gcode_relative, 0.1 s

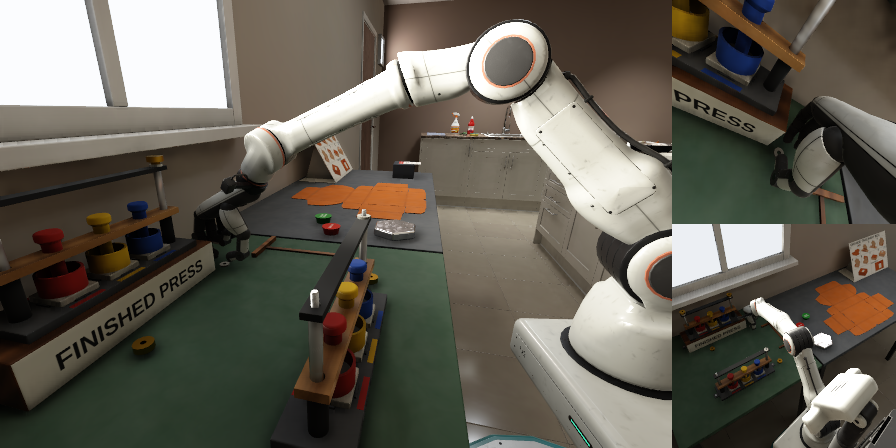R 797 -222 13, 0 0 -100, 93 -36 0, 12, tips 24 43 155, 24 91 157, 9 62 105, -14 57 94, -31 55 85. Base. Camera 509 453 337, 4 -94 -33, -100 -4 0

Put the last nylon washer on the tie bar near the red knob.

G91 G1 X-0.2 Y-0.1 Z-3.2
